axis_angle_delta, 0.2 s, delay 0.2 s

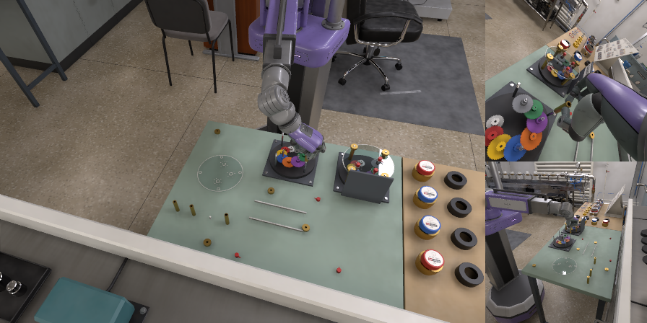R 524 344 112, 0 0 -100, -27 96 0, 0, tips 17 37 104, 19 58 104, 7 32 70, -8 28 65, -17 31 56. Base. Camera 1145 536 852, -52 -37 -77, -54 84 -4

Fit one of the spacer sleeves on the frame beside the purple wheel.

position: 0.0 0.0 -0.8; thumb: 0.1 0.4 -0.2; index: 0.1 -0.4 -0.2; middle: 0.0 0.0 0.0; ring: 0.0 0.0 -0.2; little: 0.0 0.0 0.1
